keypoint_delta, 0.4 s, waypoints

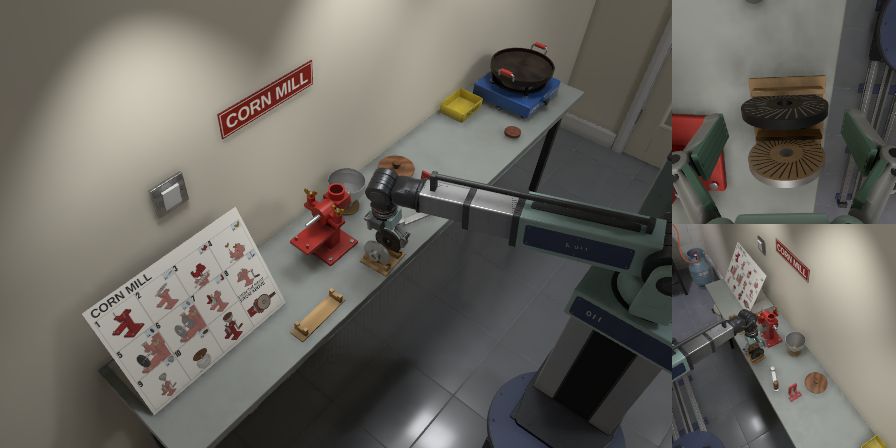R 139 1201 1063, 12 98 17, 80 0 -61, 95. Base. Camera 1275, 0 74 68, 100 0 0

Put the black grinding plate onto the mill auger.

R500532500 B500500500
